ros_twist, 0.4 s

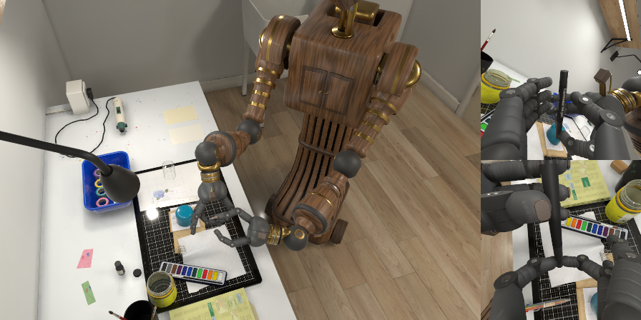R 733 -131 134, 45 36 -81, 63 -78 0, 6, tips 0 -15 129, 23 78 145, 0 9 131, -23 78 145. L 769 -92 200, 39 -90 20, -79 -21 58, 29, tips 0 24 145, 23 -22 146, 0 -22 146, -23 -22 146. Camera 1334 261 1186, -61 -31 -73, -46 89 0

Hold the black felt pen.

right_twist: {linear: {x: 0.002, y: -0.008, z: 0.001}, angular: {x: 0.00, y: 0.00, z: -0.01}}
right_gripper: {position: 0.000}
right_thumb: {thumb_x: 0.000, thumb_y: 0.000, thumb_z: 0.000}
right_index: {index_x: 0.000, index_y: 0.000, index_z: 0.000}
right_middle: {middle_x: 0.000, middle_y: 0.000, middle_z: 0.000}
right_ring: {ring_x: 0.000, ring_y: 0.000, ring_z: 0.000}
left_twist: {linear: {x: 0.003, y: -0.010, z: 0.000}, angular: {x: 0.00, y: 0.00, z: -0.01}}
left_gripper: {position: 0.028}
left_thumb: {thumb_x: 0.000, thumb_y: -0.005, thumb_z: 0.000}
left_index: {index_x: 0.000, index_y: 0.007, index_z: 0.000}
left_middle: {middle_x: 0.000, middle_y: 0.007, middle_z: 0.000}
left_ring: {ring_x: 0.000, ring_y: 0.007, ring_z: 0.000}
